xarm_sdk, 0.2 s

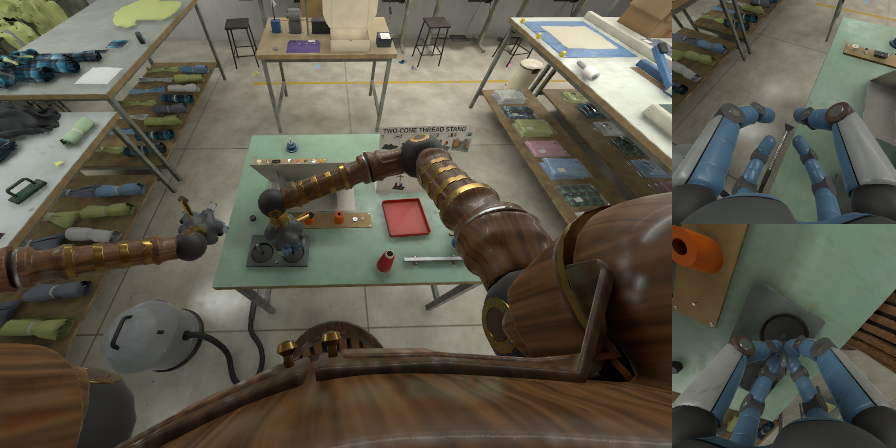R 508 87 80, 0 0 -100, -90 43 0, 8, tips 0 -15 178, 15 0 179, -1 12 179, -13 0 178. L 660 381 137, 76 19 -62, 60 -58 55, 44, tips 0 32 179, 32 0 179, 0 -32 179, -32 0 179. Base. Head -11 58. Camera 104 -10 869, 51 -11 -85, -20 -98 0
right.set_servo_cartesian([508.3, 87.0, 79.9, 179.9, 0.1, -115.7])
right.set_gripper_position(33)
right.move_thumb(0.0, -14.8, 177.6)
right.move_index(14.5, -0.1, 178.7)
right.move_middle(-0.6, 12.5, 178.7)
right.move_ring(-12.8, -0.3, 178.4)
left.set_servo_cartesian([660.4, 381.4, 137.2, 138.3, -33.6, 72.3])
left.set_gripper_position(193)
left.move_thumb(0.0, 32.1, 179.4)
left.move_index(31.6, 0.5, 179.2)
left.move_middle(-0.2, -31.9, 178.9)
left.move_ring(-32.4, 0.1, 178.7)
base.move(0.0, 0.0, 0.0)
head.move(-11.4, 58.5)

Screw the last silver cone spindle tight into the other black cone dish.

right.set_servo_cartesian([508.1, 86.7, 80.9, 179.9, 0.0, -139.7])
right.set_gripper_position(0)
right.move_thumb(0.0, -3.3, 170.7)
right.move_index(-6.2, 0.2, 165.9)
right.move_middle(0.5, -8.5, 165.5)
right.move_ring(6.0, -0.1, 166.4)
left.set_servo_cartesian([660.5, 381.3, 137.1, 138.3, -33.6, 72.3])
left.move_thumb(0.0, 32.2, 179.4)
left.move_index(31.7, 0.5, 179.1)
left.move_middle(0.1, -32.0, 179.2)
left.move_ring(-32.4, 0.1, 179.0)
base.move(0.0, 0.1, 0.0)
head.move(-11.5, 58.5)
